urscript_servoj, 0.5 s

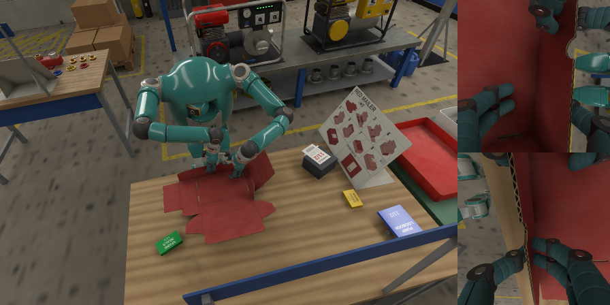R joints 116 35 -87 93 98 -93 83, 447 -33 856, -8 -25 -97, 100 -2 -8, 0, tips 0 -10 144, 12 4 145, -12 4 145. L joints 84 47 -51 89 -78 93 -116, 464 71 839, -36 -33 -87, -92 -4 40, 50, tips 0 34 146, 12 -33 147, -12 -33 146. Torso joints 406. Base. Camera 1245 -23 1812, -67 8 -73, 20 98 -8
servoj([2.0202, 0.6110, -1.5149, 1.6310, 1.7133, -1.6259, 1.4444]) # right
rq_move(255) # right
set_thumb([0.000, -0.010, 0.144]) # right
set_index([0.012, 0.004, 0.145]) # right
set_middle([-0.012, 0.004, 0.145]) # right
servoj([1.4637, 0.8150, -0.8975, 1.5484, -1.3689, 1.6289, -2.0212]) # left
rq_move(154) # left
set_thumb([0.000, 0.034, 0.146]) # left
set_index([0.012, -0.033, 0.147]) # left
set_middle([-0.012, -0.033, 0.146]) # left
set_torso([0.406])
set_base([0.000, 0.000, 0.0000])

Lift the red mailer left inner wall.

servoj([2.0063, 0.6067, -1.5256, 1.6260, 1.7006, -1.6118, 1.4419]) # right
set_thumb([0.000, 0.012, 0.132]) # right
set_index([0.012, -0.011, 0.137]) # right
set_middle([-0.012, -0.010, 0.138]) # right
servoj([1.4671, 0.8076, -0.8996, 1.5280, -1.3716, 1.6307, -2.0333]) # left
rq_move(155) # left
set_thumb([0.000, 0.034, 0.145]) # left
set_middle([-0.012, -0.032, 0.146]) # left
set_base([0.000, 0.000, -0.0001])
